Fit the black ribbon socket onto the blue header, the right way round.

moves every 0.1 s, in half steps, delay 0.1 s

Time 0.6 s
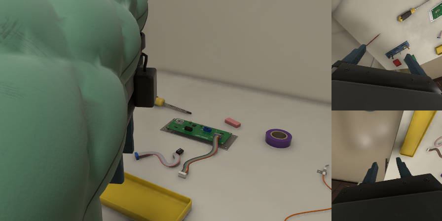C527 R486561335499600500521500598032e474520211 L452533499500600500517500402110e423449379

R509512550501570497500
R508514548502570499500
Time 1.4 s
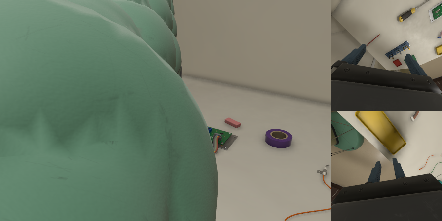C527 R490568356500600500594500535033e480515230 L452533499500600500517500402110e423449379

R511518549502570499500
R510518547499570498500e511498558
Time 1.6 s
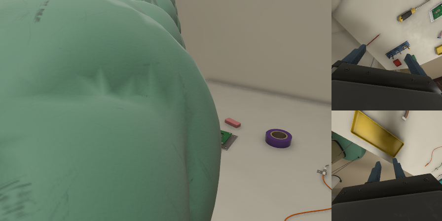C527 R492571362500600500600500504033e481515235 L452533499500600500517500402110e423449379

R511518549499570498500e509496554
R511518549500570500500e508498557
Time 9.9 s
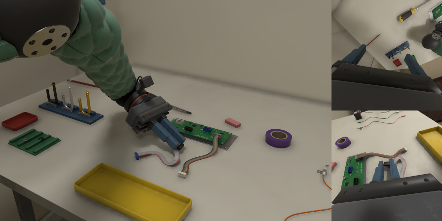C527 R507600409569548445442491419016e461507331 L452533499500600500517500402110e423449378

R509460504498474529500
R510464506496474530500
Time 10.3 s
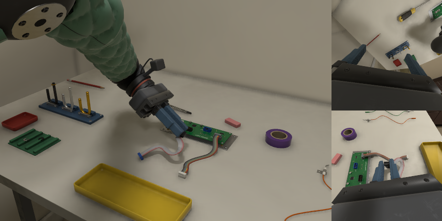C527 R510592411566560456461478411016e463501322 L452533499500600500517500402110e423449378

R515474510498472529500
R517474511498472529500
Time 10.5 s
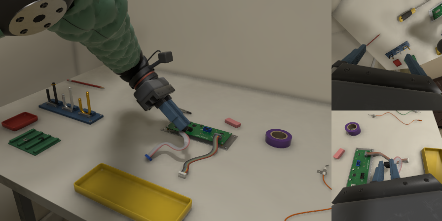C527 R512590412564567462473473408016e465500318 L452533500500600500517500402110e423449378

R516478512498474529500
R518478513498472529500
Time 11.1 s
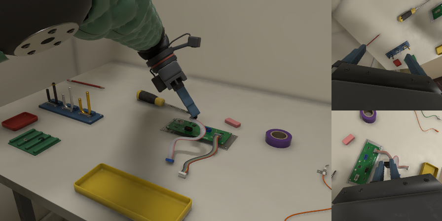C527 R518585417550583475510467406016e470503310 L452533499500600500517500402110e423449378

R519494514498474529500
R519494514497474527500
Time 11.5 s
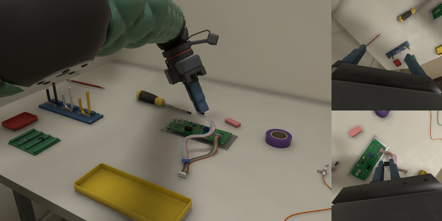C527 R522585421536591481534468412016e472509310 L452533499500600500517500402110e423449378

R518502513498472529500
R517504514498472529500
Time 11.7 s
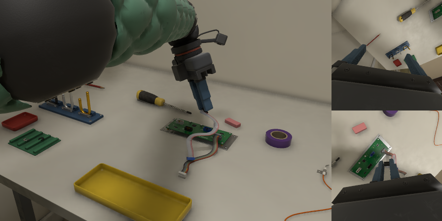C527 R524585422528595483546471416016e473513311 L452533499500600500517500402110e423449378

R514506513498474529500
R515508510495474528500
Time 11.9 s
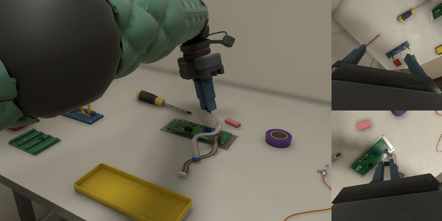C527 R526586424519597484556476421016e473517314 L452533499500600500517500402110e423449378

R513510511495472528500
R512512509497472527500
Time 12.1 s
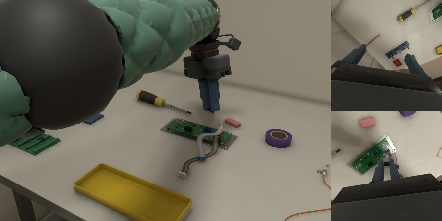C527 R528587425511598483566480428016e472522318 L452533499500600500517500402110e423449378

R509514509498474529500
R510516506498474529500
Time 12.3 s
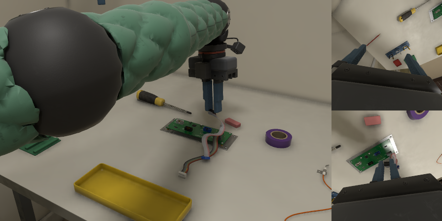C527 R529589427502598483574487434016e471526322 L452533499500600500517500402110e423449378

R505518504497474527500
R503518501496476523500
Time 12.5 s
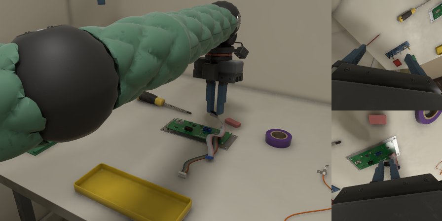C527 R530591427494598481581494442016e469531328 L452533499500600500517500402110e423449378

R499518498497484515500
R498518496499492507500
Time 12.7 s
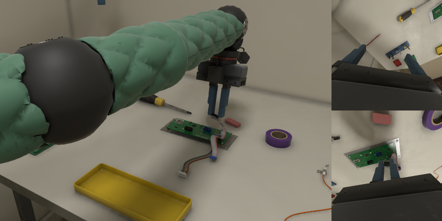C527 R530594428488597479585499448016e466534332 L452534500500600500517500402110e423449378

R497512495
hold
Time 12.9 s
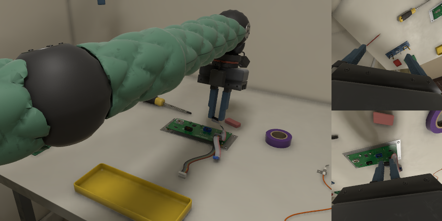C527 R530595428488597479586500449016e466536333 L452533499500600500517500402110e423449378

R495496496500500500500
hold
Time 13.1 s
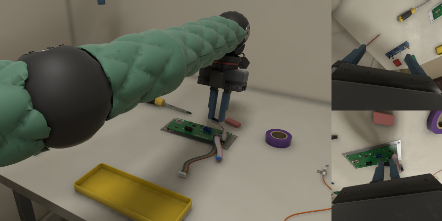C527 R530595428488597479586500449016e466536333 L452533499500600500517500402110e423449378

hold
hold
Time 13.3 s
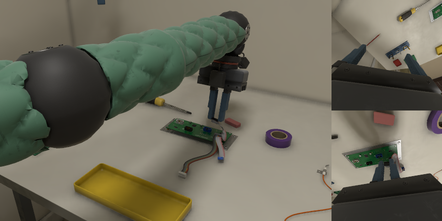C527 R530595428488597479586500449016e466536333 L452533499500600500517500402110e423449378

hold
hold
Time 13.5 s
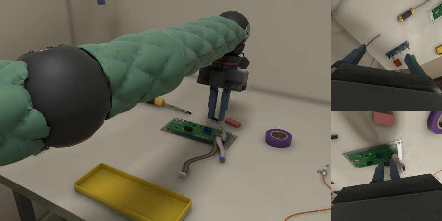C527 R530595428488597479586500449016e466536333 L452533500500600500517500402110e423449378

hold
hold
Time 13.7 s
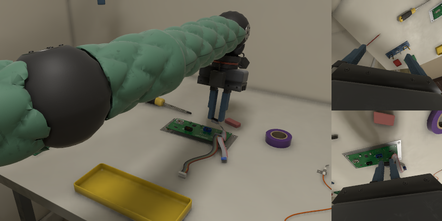C527 R530595428488597479586500449016e466536333 L452533499500600500517500402110e423449378

hold
hold
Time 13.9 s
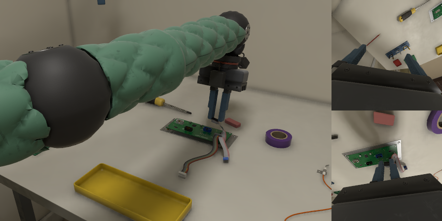C527 R530595428488597479586500449016e466536333 L452533499500600500517500402110e423449378

hold
hold
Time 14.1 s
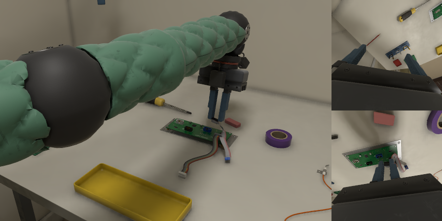C527 R530595428488597479586500449016e466536333 L452533499500600500517500402110e423449378

hold
hold
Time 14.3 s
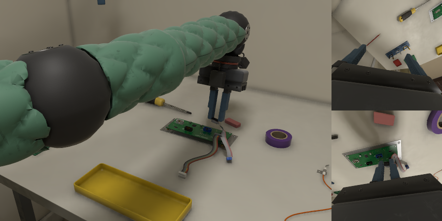C527 R530595428488597479586500449016e466536333 L452533499500600500517500402110e423449378

hold
hold
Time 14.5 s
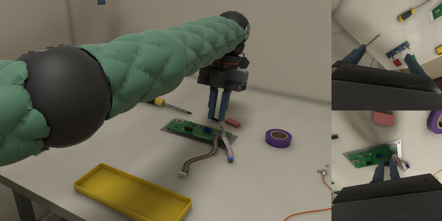C527 R530595428488597479586500449016e466536333 L452533499500600500517500402110e423449378

hold
hold
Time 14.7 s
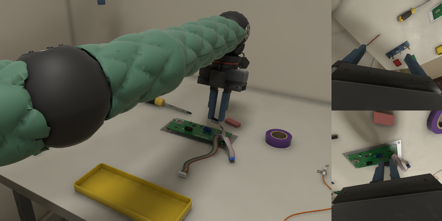C527 R530595428488597479586500449016e466536333 L452533499500600500517500402110e423449378

hold
hold
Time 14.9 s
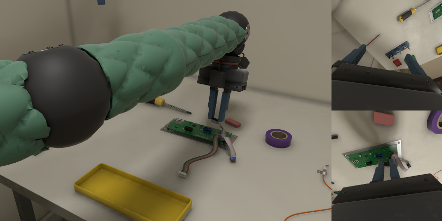C527 R530595428488597479586500449016e466536333 L452533499500600500517500402110e423449378

hold
hold
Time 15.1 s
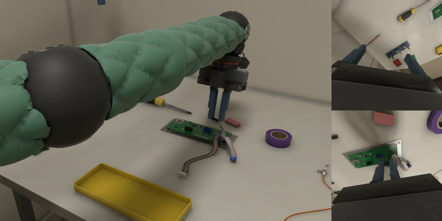C527 R530595428488597479586500449016e466536333 L452533499500600500517500402110e423449378

hold
R491500500500496500500
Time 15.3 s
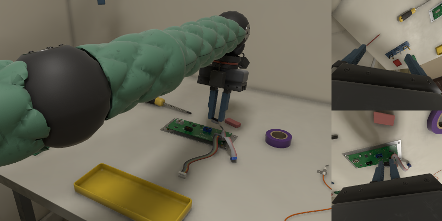C527 R530595428488597479586500449016e466536333 L452533499500600500517500402110e423449378

R486504508500492500500
R482510512497486499500
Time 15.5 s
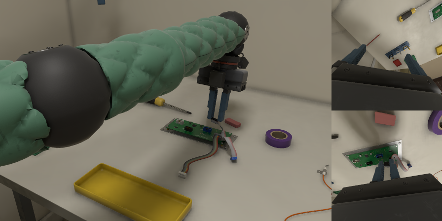C527 R529596429488597479587500451016e465536334 L452533499500600500517500402110e423449378

R481514515497482499500
R483516511497480499500
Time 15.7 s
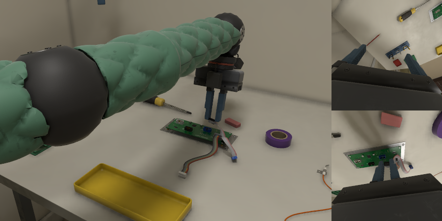C527 R528598431490597477590499457016e464537337 L452533499500600500517500402110e423449378

R485516506500482500500
R490512499500486500500
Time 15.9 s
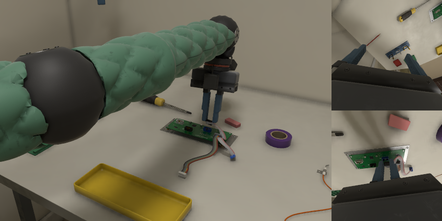C527 R527600432491597476593499463016e463538338 L452533500500600500517500402110e423449378

R495508496500490500500
hold
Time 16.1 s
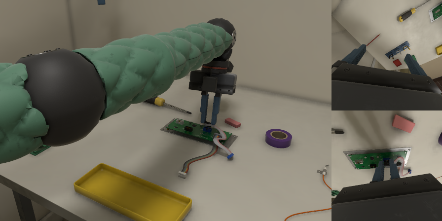C527 R527601432492597475594499466016e463538337 L452533499500600500517500402110e423449378

hold
hold
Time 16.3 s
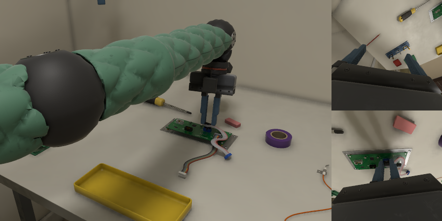C527 R527601432492597475594499467016e463538338 L452533499500600500517500402110e423449378

hold
hold
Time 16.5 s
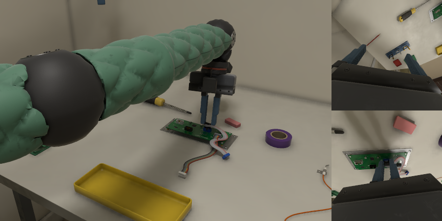C527 R527601433492597475594499467016e463538338 L452533500500600500517500402110e423449378

hold
R495498496
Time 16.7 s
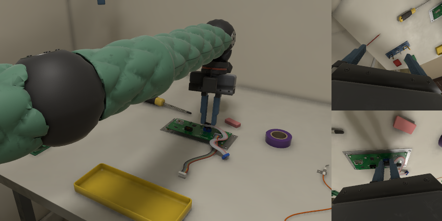C527 R527601432492597475594499467016e463538338 L452533499500600500517500402110e423449378

hold
hold
R494498494
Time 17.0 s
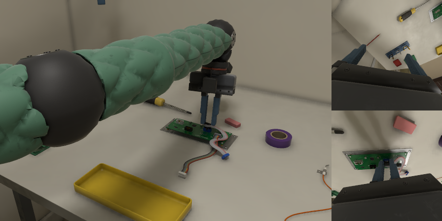C527 R526601433492597475594499467016e463538338 L452533499500600500517500402110e423449378

R494500494
R496502493
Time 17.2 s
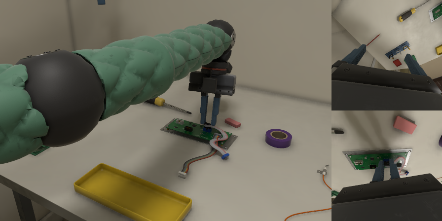C527 R526601432492597475594499467016e463538337 L452533499500600500517500402110e423449378

R495502496
R495502496
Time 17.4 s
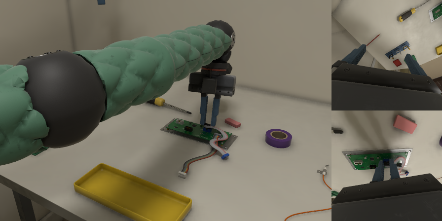C527 R526602432492597475594499467016e464539337 L452533499500600500517500402110e423449378

hold
R494502494
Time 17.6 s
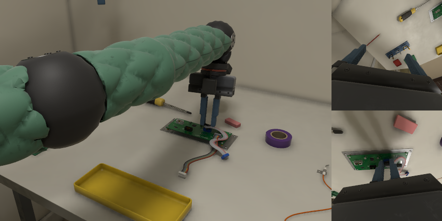C527 R526602432492597475594499467016e463539337 L452533499500600500517500402110e423449378

R494504494
hold
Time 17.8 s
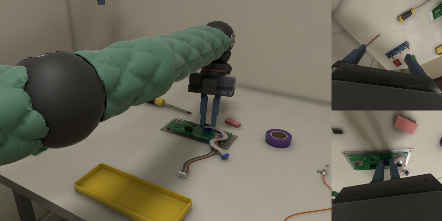C527 R526602432493597475594499467016e464539337 L452533499500600500517500402110e423449378

R494506494
hold
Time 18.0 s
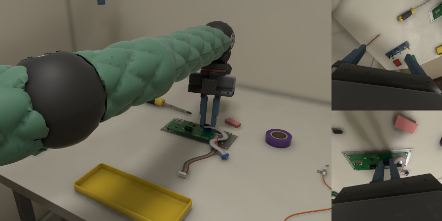C527 R526602432493597475594499467016e464539337 L452533499500600500517500402110e423449378

hold
hold
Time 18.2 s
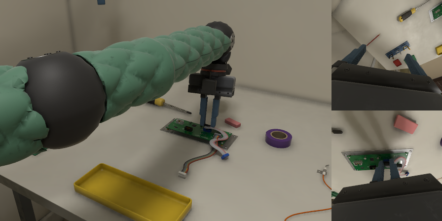C527 R526602432493597475594499467016e464539337 L452533499500600500517500402110e423449378

hold
R495506496
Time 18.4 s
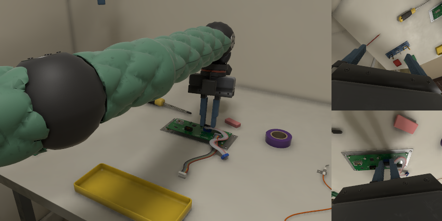C527 R526602432492597475594499467016e464539337 L452533499500600500517500402110e423449378

hold
R495506496
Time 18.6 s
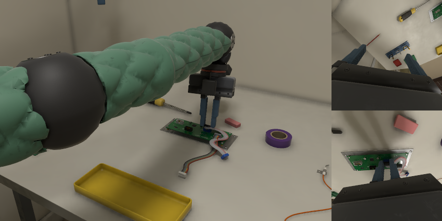C527 R526602432492597475594499467016e463539337 L452533499500600500517500402110e423449378

hold
hold
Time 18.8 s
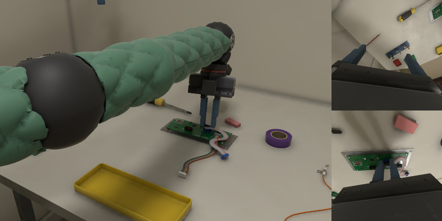C527 R526602432492597475594499467016e463539338 L452533499500600500517500402110e423449378

R495504496
R494502494
hold
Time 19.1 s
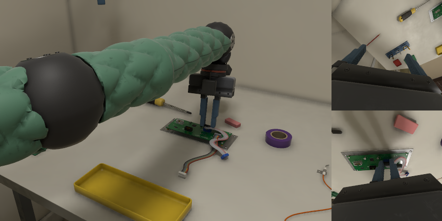C527 R526602432492597475594499467016e463539337 L452533499500600500517500402110e423449378

hold
R494504494
